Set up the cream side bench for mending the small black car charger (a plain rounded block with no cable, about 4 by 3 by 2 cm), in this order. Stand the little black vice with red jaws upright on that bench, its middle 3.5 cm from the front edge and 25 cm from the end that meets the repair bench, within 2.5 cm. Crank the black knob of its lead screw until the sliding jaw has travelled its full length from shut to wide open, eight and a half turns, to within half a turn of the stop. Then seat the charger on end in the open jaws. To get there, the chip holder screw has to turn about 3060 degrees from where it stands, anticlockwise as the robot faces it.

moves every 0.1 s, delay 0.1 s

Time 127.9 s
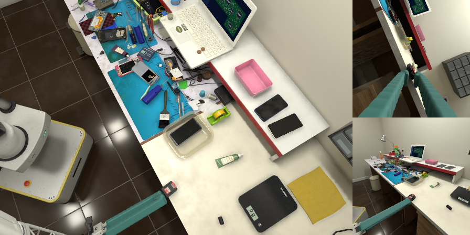C569 R491795268586506550532417454018e365670250

R498501502530500523500
R498501502530500522500
R498501503530499522500
R499500503530499522500
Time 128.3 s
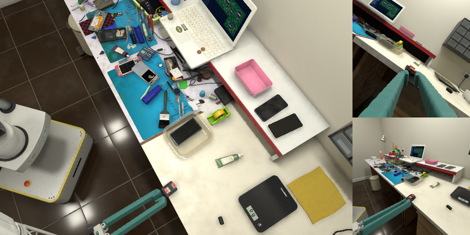C569 R490796268583511554553460426018e364668251

R499500502529500522500
R498500503530500522500
R498499503531500523500
R498499503531499523500
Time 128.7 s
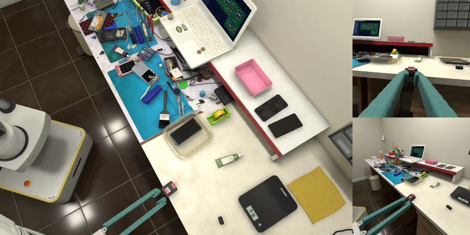C569 R490796270579512560558514420018e364670249

R499498503529499521500
R500499503526500519500
R501499503519500514500
R502499502
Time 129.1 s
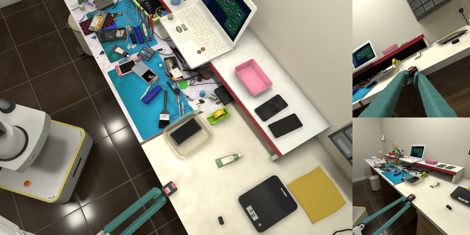C569 R489796271575510565546563438018e366673247

R503500502502500501500
R503500503
R502500502
hold
